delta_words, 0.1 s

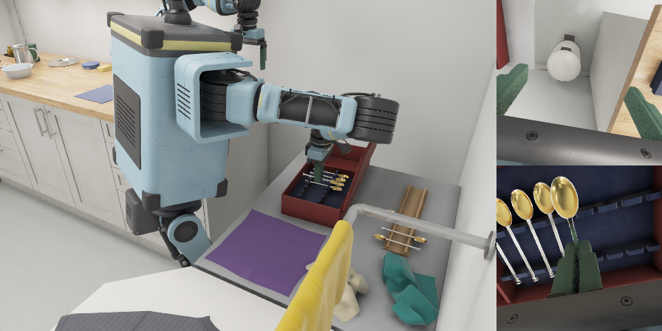R 210 649 1026, 0 100 0, -48 0 -88, 4. L -9 363 1338, 0 100 0, -83 0 56, 110. Base. Camera 750, -1 50 86, 100 2 0

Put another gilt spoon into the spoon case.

R down 12 tipaway 0 open 1 L right 0 B500500500
